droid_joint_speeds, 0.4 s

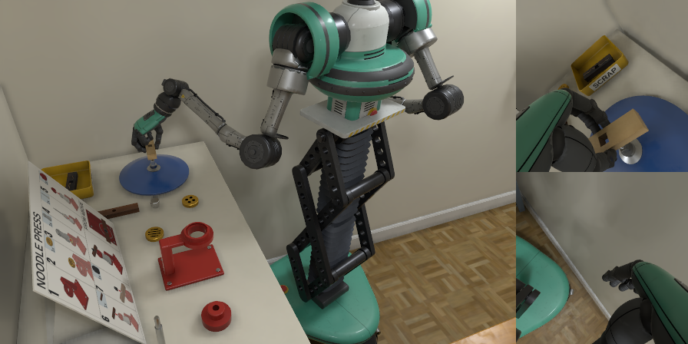R joints -49 2 -2 126 0 -65 0, 134 -198 820, -42 -1 -91, 91 3 -42, 96, tips 15 -12 123, 21 106 124, 4 106 125, -13 107 122, -28 104 102. L joints -11 24 26 114 -2 -90 51, 344 521 995, 0 -1 -100, -35 -94 1, 22, tips 15 -27 124, 23 -65 125, 6 -65 125, -10 -43 55, -22 -42 51. Torso joints 432. Base. Camera -757 959 1711, 63 -51 -58, -62 -79 1

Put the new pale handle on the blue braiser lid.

[0.00, 0.00, 0.00, 0.00, 0.00, 0.00, 0.00, 0.00, 0.000, 0.000, 0.000, 0.000, 0.000, 0.000, 0.000, 0.000, 0.000, 0.000, 0.000, 0.000, 0.000, 0.000, 0.000, -0.04, -0.06, -0.04, -0.13, -0.06, 0.19, 0.05, 0.92, 0.000, 0.000, 0.000, 0.000, 0.000, 0.000, 0.000, 0.000, 0.000, 0.000, 0.000, 0.000, 0.000, 0.000, 0.000, 0.000, 0.000, 0.000, 0.000]
